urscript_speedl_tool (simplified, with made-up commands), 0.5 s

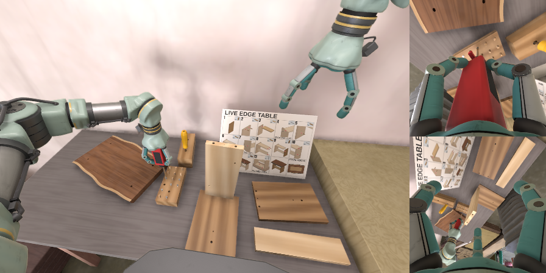R 267 208 382, -4 100 7, -23 6 -97, 135, tips 0 -75 146, 65 37 147, -65 38 147. L -176 507 447, 0 100 1, 13 -1 99, 40, tips 0 25 145, 24 -14 146, -26 -15 146. Base. Head 8 41. Camera 1540, 0 66 75, 100 0 0

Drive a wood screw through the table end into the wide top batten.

right: speedl(in_tool([-0.041, 0.040, 0.209, 0.08, -0.95, 0.12]), a=5)
right: rq_move(12)
right: set_thumb([0.000, 0.000, 0.000])
right: set_index([0.000, 0.000, 0.000])
right: set_middle([0.000, 0.000, 0.000])
left: speedl(in_tool([0.000, 0.001, -0.066, 0.00, 0.00, 0.00]), a=5)
left: rq_move(211)
left: set_thumb([0.000, 0.000, 0.000])
left: set_index([0.000, 0.000, 0.000])
left: set_middle([0.002, 0.002, -0.002])
set_base([0.000, 0.000, 0.000])
set_head([0.00, 0.00])
